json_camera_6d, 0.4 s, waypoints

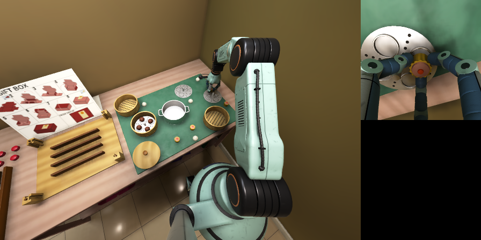R 220 -224 882, 0 49 87, 46 -78 43, 25, tips 0 -21 146, 18 9 147, -18 11 146. Base. Camera 705, 0 -49 -87
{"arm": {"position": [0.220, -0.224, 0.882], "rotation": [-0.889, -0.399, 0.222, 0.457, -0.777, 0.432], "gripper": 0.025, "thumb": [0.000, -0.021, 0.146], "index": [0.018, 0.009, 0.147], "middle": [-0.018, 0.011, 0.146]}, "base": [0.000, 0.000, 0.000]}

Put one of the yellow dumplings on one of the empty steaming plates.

{"arm": {"position": [0.220, -0.221, 0.887], "rotation": [-0.889, -0.400, 0.222, 0.457, -0.778, 0.431], "gripper": 0.010, "thumb": [0.000, -0.014, 0.144], "index": [0.009, 0.004, 0.143], "middle": [-0.012, 0.008, 0.143]}, "base": [0.000, 0.000, 0.000]}
